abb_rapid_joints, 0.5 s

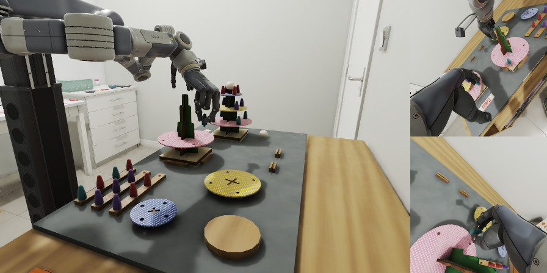R joints -11 88 -90 67 51 -96 84, 531 82 155, -4 -17 -98, 98 -19 0, 11, tips 15 33 124, 24 59 126, 6 59 126, -10 40 64, -21 40 57. L joints 102 70 -65 130 87 -85 3, 334 309 219, 0 0 -100, -94 33 0, 81, tips 15 1 124, 23 -95 125, 6 -95 125, -10 -41 66, -22 -39 59. Torso joints 560. Base. Camera 822 -595 326, -38 88 -30, 92 39 0
T_ROB_R: MoveAbsJ [-10.6,87.6,-90.2,67.1,50.5,-96.4,83.8], vmax, fine, tool0;
T_ROB_R: g_MoveTo 11.2;
T_ROB_R: Set_thumb [14.9,32.8,124.3];
T_ROB_R: Set_index [23.7,59.2,125.7];
T_ROB_R: Set_middle [6.5,58.8,125.6];
T_ROB_R: Set_ring [-9.5,40.0,63.6];
T_ROB_R: Set_little [-21.2,39.5,57.5];
T_ROB_L: MoveAbsJ [102.3,70.1,-65.0,130.3,87.3,-84.7,3.3], vmax, fine, tool0;
T_ROB_L: g_MoveTo 81.0;
T_ROB_L: Set_thumb [14.8,1.1,124.1];
T_ROB_L: Set_index [23.4,-94.8,125.4];
T_ROB_L: Set_middle [6.2,-95.1,125.4];
T_ROB_L: Set_ring [-9.6,-40.6,65.9];
T_ROB_L: Set_little [-21.6,-39.4,59.0];
Set_torso [560.4];
Set_base [0.0,0.0,0.0];

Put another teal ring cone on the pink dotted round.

T_ROB_R: MoveAbsJ [-26.9,84.5,-90.5,48.5,49.7,-97.4,90.4], vmax, fine, tool0;
T_ROB_R: g_MoveTo 7.4;
T_ROB_R: Set_thumb [15.0,34.5,124.1];
T_ROB_R: Set_index [23.3,57.5,125.1];
T_ROB_R: Set_middle [6.4,58.0,125.2];
T_ROB_R: Set_ring [-9.6,40.1,63.5];
T_ROB_R: Set_little [-21.0,39.5,57.4];
T_ROB_L: MoveAbsJ [102.2,70.0,-65.2,130.4,87.0,-84.6,3.5], vmax, fine, tool0;
T_ROB_L: Set_thumb [15.2,1.7,124.2];
T_ROB_L: Set_index [23.3,-94.6,126.1];
T_ROB_L: Set_middle [5.4,-95.1,125.3];
T_ROB_L: Set_ring [-9.7,-40.7,66.1];
T_ROB_L: Set_little [-21.4,-39.5,58.8];
Set_torso [561.4];
Set_base [0.0,0.1,0.0];
